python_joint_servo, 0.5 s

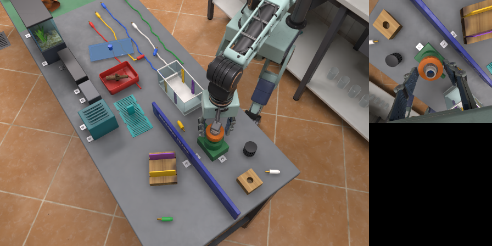R joints -38 41 -42 74 27 75 138, 592 130 121, 0 0 -100, 62 -79 0, 67. Torso joints 293. Base. Camera 1028 313 963, -41 -29 -86, -56 83 -1
arm.servo_j([-0.661, 0.718, -0.735, 1.287, 0.473, 1.312, 2.408])
arm.gripper.move(0.067)
torso.move(0.293)
base.move(0.000, 0.000, 0.000)

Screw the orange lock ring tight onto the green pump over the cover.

arm.servo_j([-0.609, 0.693, -0.639, 1.284, 0.404, 1.294, 1.885])
